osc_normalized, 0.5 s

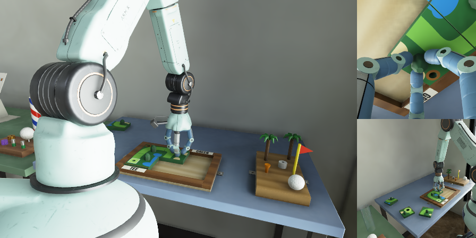R 317 -205 42, 2 -1 -100, 99 -13 2, 20, tips 0 -14 146, 17 10 146, -16 10 146. Base. Camera -491 -199 410, 96 0 -29, 1 -100 4

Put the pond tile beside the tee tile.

[0.089, 0.070, 0.171, 0.000, 0.000, 0.000, 0.37, 0.000, -0.082, 0.001, 0.038, 0.023, 0.007, -0.046, 0.027, 0.000, 0.000, 0.000, 0.000]
